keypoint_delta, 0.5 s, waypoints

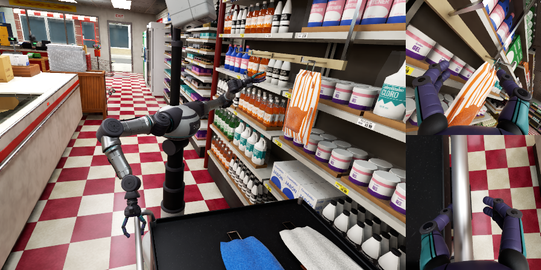R -187 634 614, 19 80 -57, -95 1 -30, 34, tips 0 -27 97, 8 17 96, -8 17 96. L 343 139 1288, 88 -44 -15, -39 -50 -78, 59, tips 0 36 96, 8 -35 97, -8 -35 97. Camera 1560, 3 37 93, 100 -8 0

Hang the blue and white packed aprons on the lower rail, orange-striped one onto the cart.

R420501475484500496513499505t500516497i500500501m500501500 L432493421500468583479499580t500501500i500500500m500500500
